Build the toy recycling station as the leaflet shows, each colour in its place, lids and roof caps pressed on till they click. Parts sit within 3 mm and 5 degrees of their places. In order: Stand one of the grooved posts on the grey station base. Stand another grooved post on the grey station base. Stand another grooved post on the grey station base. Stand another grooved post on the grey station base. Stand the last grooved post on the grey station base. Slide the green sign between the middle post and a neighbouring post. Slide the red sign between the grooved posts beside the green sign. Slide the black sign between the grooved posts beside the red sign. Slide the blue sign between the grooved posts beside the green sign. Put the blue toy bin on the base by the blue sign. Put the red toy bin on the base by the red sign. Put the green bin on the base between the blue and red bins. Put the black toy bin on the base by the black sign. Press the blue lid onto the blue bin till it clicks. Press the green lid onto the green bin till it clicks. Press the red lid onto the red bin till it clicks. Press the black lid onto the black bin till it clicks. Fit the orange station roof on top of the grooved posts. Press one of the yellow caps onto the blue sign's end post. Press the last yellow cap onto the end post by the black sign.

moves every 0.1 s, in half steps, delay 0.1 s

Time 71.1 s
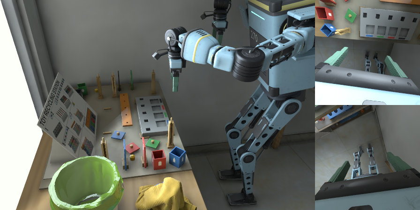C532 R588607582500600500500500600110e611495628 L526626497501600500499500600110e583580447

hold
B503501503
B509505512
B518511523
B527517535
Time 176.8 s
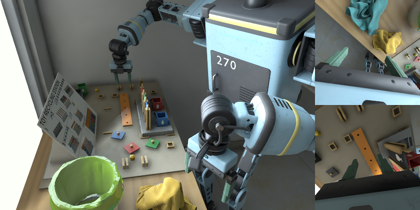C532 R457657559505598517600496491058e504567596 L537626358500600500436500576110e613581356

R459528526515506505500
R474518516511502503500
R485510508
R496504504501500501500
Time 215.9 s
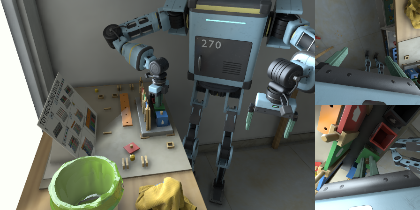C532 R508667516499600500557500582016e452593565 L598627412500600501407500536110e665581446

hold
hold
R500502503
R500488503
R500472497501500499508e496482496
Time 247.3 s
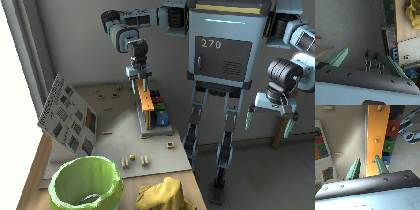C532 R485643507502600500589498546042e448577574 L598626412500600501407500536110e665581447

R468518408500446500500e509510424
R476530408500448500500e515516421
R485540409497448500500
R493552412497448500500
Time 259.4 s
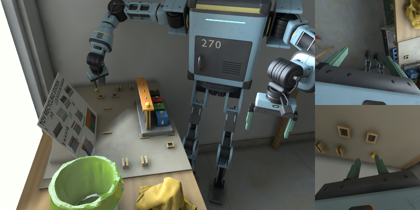C532 R418671585493589545410514458042e454569605 L598626412500600501407500536110e665581447

R465520545503536521500
R474518531503526516500
R486516518501516510500
R494512508500508506500
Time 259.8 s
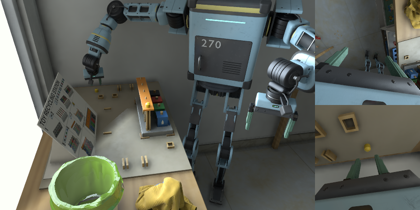C532 R412675594492587549402501482042e453571603 L597626412500600501407500536110e665581447

R497506503
hold
hold
hold
R500512500
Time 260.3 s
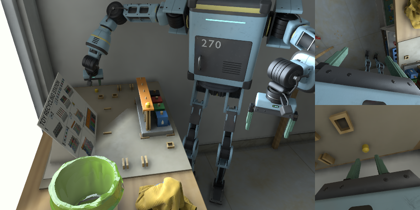C532 R411677594492587549401500484042e453572602 L598626412500600501407500536110e665581447

R501524501501500499500
R501534501
R500538500
R501534499500502500500
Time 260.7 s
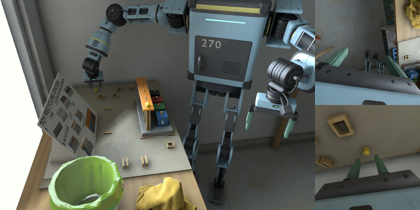C532 R411682595492586550401500484042e452576598 L597626412500600501407500536110e665581447

R500522500
R500510500
hold
hold
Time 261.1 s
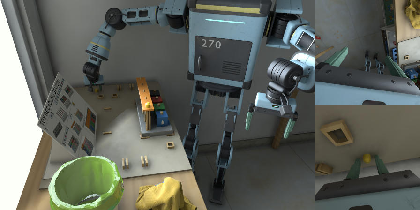C532 R411686594492586550401500485042e452578596 L597626412500600501407500536110e665581447

R500500500500500500460
R500500500500500500460
R500500500500500500460
hold
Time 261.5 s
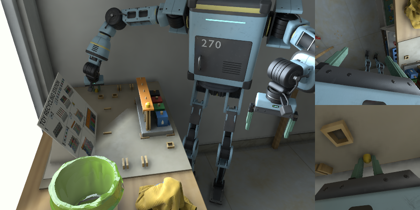C532 R411686594492586550401500485021e452578596 L597626412500600501407500536110e665581447

hold
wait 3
R503488500500494497500
R504476499502488493500
R512474495503478486500
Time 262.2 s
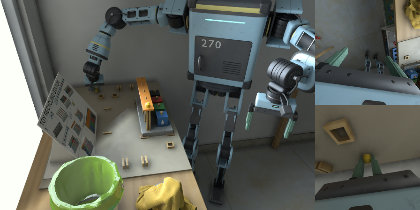C532 R412685594492586550402502481021e452577597 L597626412500600501407500536110e665581447

R517478490502466479500
R520482487506456473500
R522484485506452471500
R523486484504450469500
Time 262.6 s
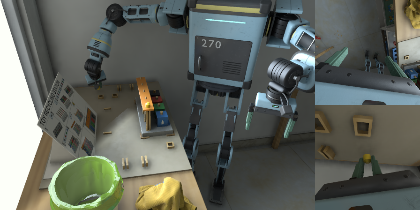C532 R416680591493586550415522452021e453573601 L598626412500600501407500536110e665581447

R525486486506450468500
R525486486506452468500
R525486486503452468500
R525486486503450468500
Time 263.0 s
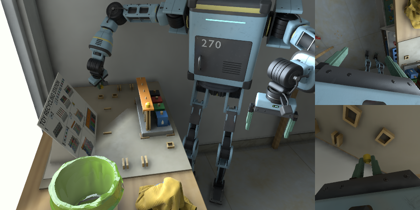C532 R421677589495586551442539428021e453572602 L598626412500600501407500536110e665581447

R525486486504450469500
R523486484503450468500
R523484484503452468500
R525484486503452468500
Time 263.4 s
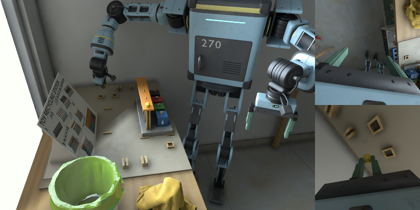C532 R427673585497585552490551415021e453570603 L597626412500600501407500536110e665581447

R525484486503450468500
R523484487503450468500
R522484485503452468500
R525484486503452468500
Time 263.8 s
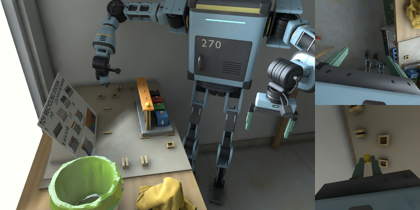C532 R432669582498585553535550421021e454569604 L598626412500600501407500536110e665581447

R525484486502452466500
R525484486502452466500
R523484487503452468500
R523484484502450466500e501504504 Le500500500
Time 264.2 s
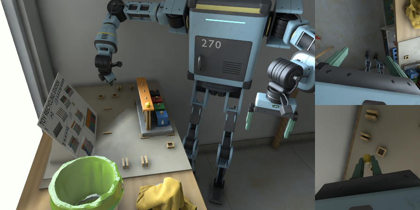C532 R438666578500584554573537442021e454568604 L598626412500600501407500536110e665581447

R525484486502450466500
R523484484500452467500
R525486486502452466500
R525484486500452465500
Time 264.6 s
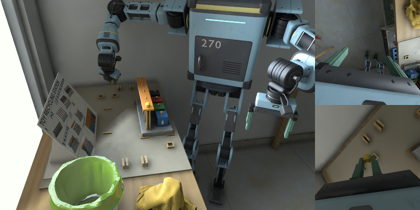C532 R443662575501584555596515475021e454569604 L598626412500600501407500536110e665581447

R526484487499452466500
R525484488499452466500
R525484488499452466500
R526484487499452466500
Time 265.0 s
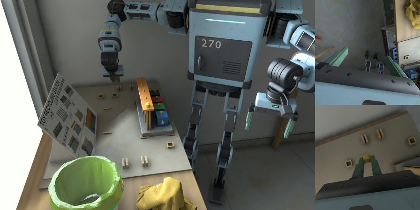C532 R448659573503584555599492507021e454568605 L598626412500600501407500536110e665581447

R526484487499452466500
R525484488499450466500
R525484488499452466500
R525482488497452464500
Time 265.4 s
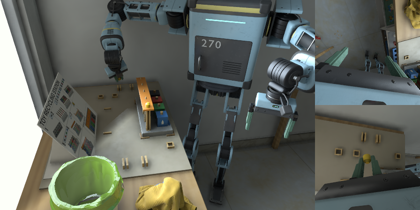C532 R454655569504583555581465547021e454568604 L598626412500600501407500536110e665581447

R525482488496452466500
R525482488497452467500
R523482490497452467500
R523482490496452466500
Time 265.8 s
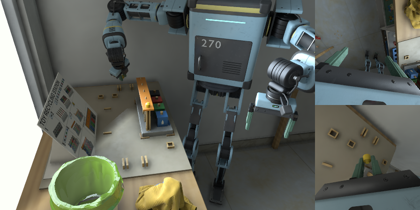C532 R460651567505584555547450572021e454568604 L598626412500600501407500536110e665581447

R524482491496452466500
R524484491494452467500
R523484490494452467500
R526482490494450467500
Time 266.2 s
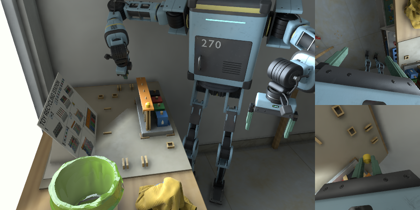C532 R464648565506584554510446584021e454567604 L597626412500600501407500536110e665581447

R527482491493450466500
R526482493493452466500
R526484493494452467500
R526484493493450469500
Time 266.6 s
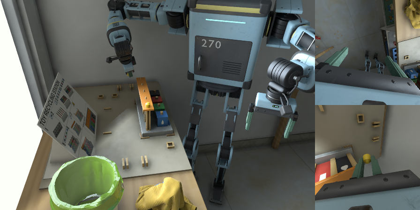C532 R471643563508585552459455580021e454567604 L598626412500600501407500536110e665581447

R527484491493450469500
R529486493493452469500
R529486493492452467500
R529486493492450467500
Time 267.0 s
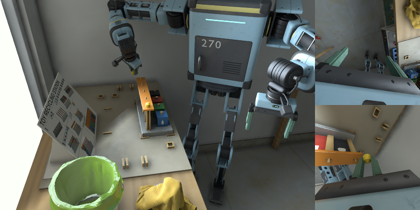C532 R477640561510586550423474559021e454567604 L598626412500600501407500536110e665581447

R529488493492452470500
R527492494494458473500
R523498495495464477500
R516502497495474483500
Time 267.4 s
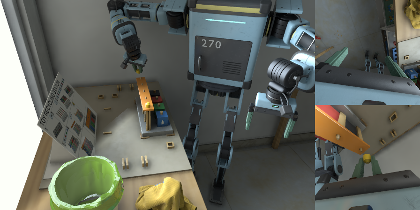C532 R483638560511586550405495531021e453568602 L598626412500600501407500536110e665581447

R509506498496486490500
R504506499499494496500
R503504500499496499500
hold
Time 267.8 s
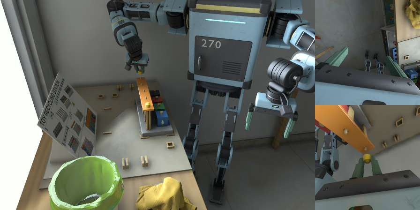C532 R484639560512586549403500524021e453568602 L597626412500600501407500536110e665581447

hold
hold
R501510501504500499500
R503522503509500498500
R503526500510500499500
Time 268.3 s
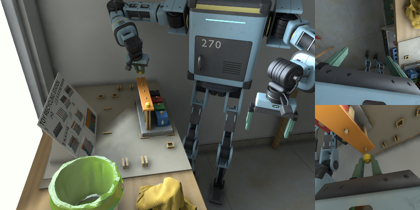C532 R485641560512585551403500523021e452570600 L598626412500600501407500536110e665581447

R503522500507500499500
R500518500
R500514500
R500510500500500500500
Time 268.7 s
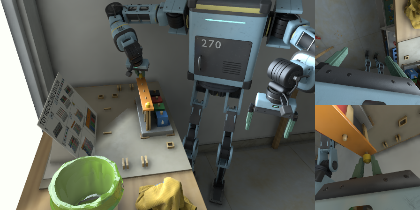C532 R485644560513583554403500523021e451572597 L598626412500600501407500536110e665581447

hold
hold
hold
hold
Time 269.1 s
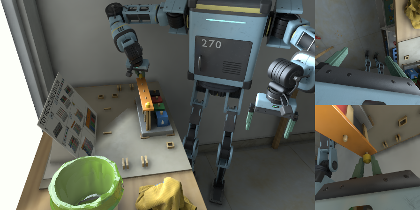C532 R485645560513583555403500523021e451572597 L598626412500600501407500536110e665581447

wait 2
R499502501
R500496503
R499494501
R497496497
R499502496
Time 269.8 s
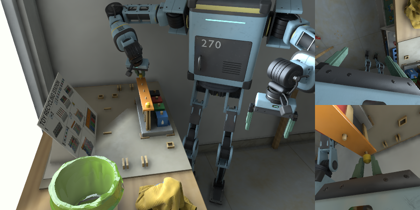C532 R485644560513583554403500523021e452572597 L597626412500600501407500536110e665581447

R500506500
R500506500
R500506500
hold
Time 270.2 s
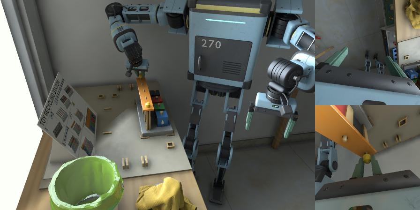C532 R485645560513583554403500523021e451572597 L597626412500600501407500536110e665581447

R500502500
hold
hold
R500506500
R500512500
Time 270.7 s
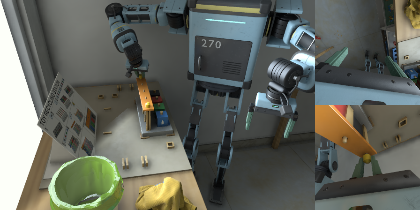C532 R485646560513583554403500523021e451572597 L598626412500600501407500536110e665581447

R500514500
R500512500
R500510500
hold
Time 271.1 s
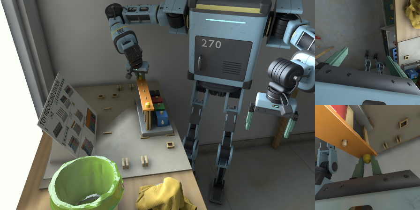C532 R485647560513583555403500523021e451573596 L598626412500600501407500536110e665581447

R499510501500500500500
hold
hold
R500508500
R501506501500500500514
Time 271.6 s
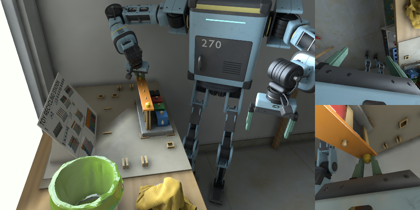C532 R485647559513582555403499523021e451573596 L598626412500600501407500536110e665581447

R500504503
hold
hold
R500498500
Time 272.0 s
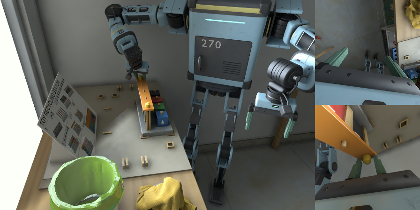C532 R485648560513582555403500523035e451573596 L597626412500600501407500536110e665581447

R500486500
R500470500
R493456498
R482446498
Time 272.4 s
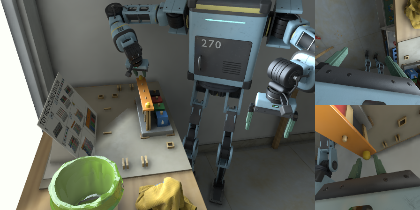C532 R484643560513583555403500523035e451572597 L597626412500600501407500536110e665581447

R469438496
R461434495
R461440492
R465450494
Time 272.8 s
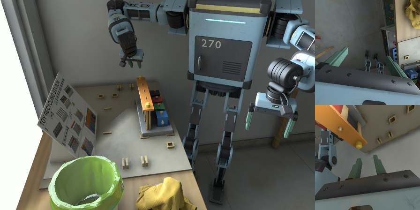C532 R476628558513583555403500523035e453567602 L598626412500600501407500536110e665581447

R472464496
R485478498
R493490498
R497498500
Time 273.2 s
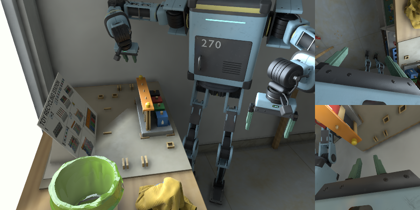C532 R472622558513583555403500523035e453566603 L598626412500600501407500536110e665581447

hold
hold
hold
hold
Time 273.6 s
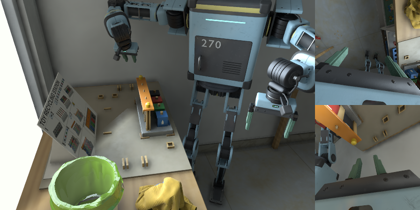C532 R472622558513582555403500523035e453566603 L597626412500600501407500536110e665581447

hold
hold
hold
hold
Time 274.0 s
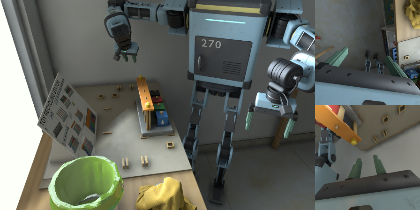C532 R472622558513582555403500523035e453566603 L597626412500600501407500536110e665581447

done
